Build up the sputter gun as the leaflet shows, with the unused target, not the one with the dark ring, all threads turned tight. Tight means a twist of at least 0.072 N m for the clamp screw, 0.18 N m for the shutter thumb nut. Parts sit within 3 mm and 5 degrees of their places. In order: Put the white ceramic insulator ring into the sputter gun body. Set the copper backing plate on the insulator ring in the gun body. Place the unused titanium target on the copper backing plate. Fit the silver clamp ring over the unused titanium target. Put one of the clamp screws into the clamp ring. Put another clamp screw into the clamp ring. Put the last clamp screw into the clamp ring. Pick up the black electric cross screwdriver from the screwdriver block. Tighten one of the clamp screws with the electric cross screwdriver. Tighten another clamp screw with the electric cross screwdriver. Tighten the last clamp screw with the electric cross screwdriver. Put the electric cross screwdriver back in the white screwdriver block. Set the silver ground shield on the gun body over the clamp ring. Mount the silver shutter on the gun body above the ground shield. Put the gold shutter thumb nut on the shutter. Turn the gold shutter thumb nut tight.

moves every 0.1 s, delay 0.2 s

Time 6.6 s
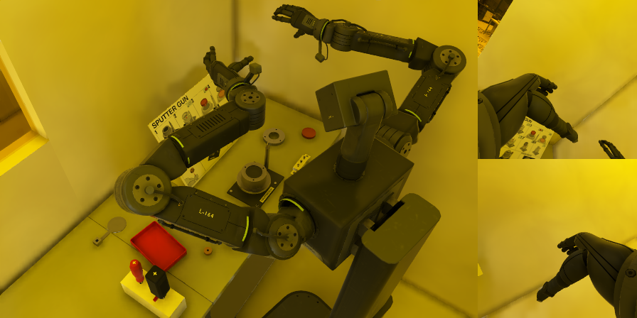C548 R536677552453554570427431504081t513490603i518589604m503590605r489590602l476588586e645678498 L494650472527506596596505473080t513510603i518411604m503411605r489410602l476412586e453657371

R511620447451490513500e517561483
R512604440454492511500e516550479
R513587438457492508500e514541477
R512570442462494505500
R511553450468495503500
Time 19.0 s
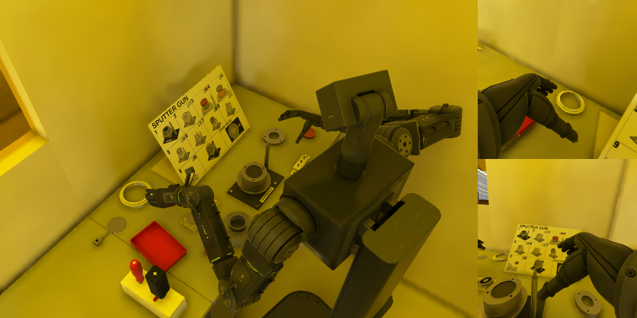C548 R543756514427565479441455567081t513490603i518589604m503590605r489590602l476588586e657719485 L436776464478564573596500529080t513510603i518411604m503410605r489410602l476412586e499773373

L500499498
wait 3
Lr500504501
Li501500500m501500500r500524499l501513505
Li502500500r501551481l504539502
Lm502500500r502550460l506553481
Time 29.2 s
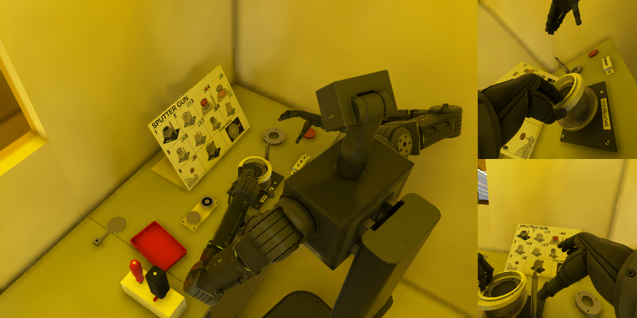C548 R543756514427565479441455567081t513490603i518589604m503590605r489590602l476588586e657719485 L511781478505594535494535407008t512473604i520453606m506451606r491464547l482465543e477763374

L498500499500501499500
L497500499t504486495m499508496
L497500499
L498500498
hold
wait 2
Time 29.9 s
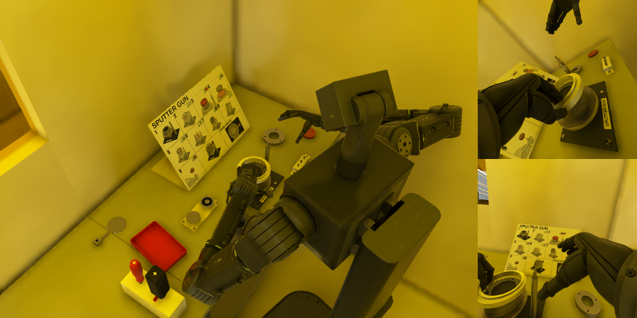C548 R543756514427565479441455567081t513490603i518589604m503590605r489590602l476588586e657719485 L510782479507594535494535407008t513473604i520453606m506451605r491464547l482465543e476762374

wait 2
L501499499501500501500
L502499498
hold
L501499498501500501500
hold
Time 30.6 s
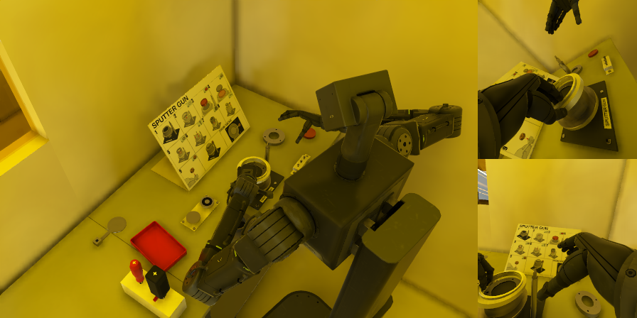C548 R543756514427565479441455567081t513490603i518589604m503590605r489590602l476588586e657719485 L510782478506594535493535407008t513473604i520453606m506451605r491464547l482465543e476762374

hold
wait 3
L500502499t502486496i497511495m499507497
L501504499
L501507499
L500506499
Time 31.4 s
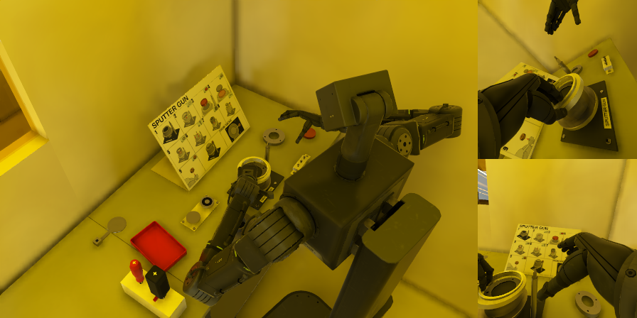C548 R543756514427565479441455567081t513490603i518589604m503590605r489590602l476588586e657719485 L511782478505593535493536407008t513473604i520453606m506451605r491464547l482465543e476763373

L500504499
hold
L500500498
hold
hold
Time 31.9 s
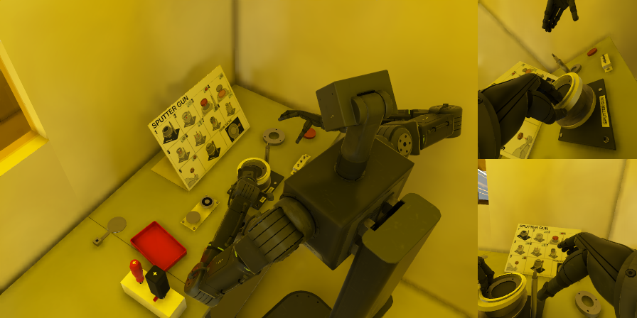C548 R543756514427565479441455567081t513490603i518589604m503590605r489590602l476588586e657719485 L511784479505593535493536407008t513473604i519453605m505452605r491464547l482465543e477763373

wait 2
Lt501492498i499506498m500503499
Lt500501500i500501500m500501500
Li500499500m500499500
Lt500502500i500499500m500498500
Lt500502500i500498499m500498499
Lt500503500i500498499m500498499
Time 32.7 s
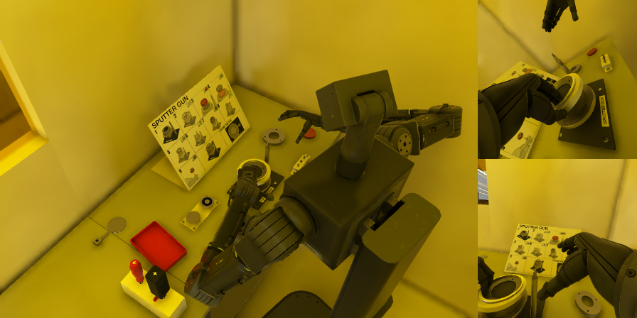C548 R543756514427565479441455567081t513490603i518589604m503590605r489590602l476588586e657719485 L511784479505593535493536407012t512475604i519451606m506450606r491464547l482465543e477763373

Lt500508500i500489500m500491500r500501503l500500501
L500500499t500505500i500490500l501502504
Lm500494500r500502506l500501503
Lr500500503
Lt500499500r500499503l501501502
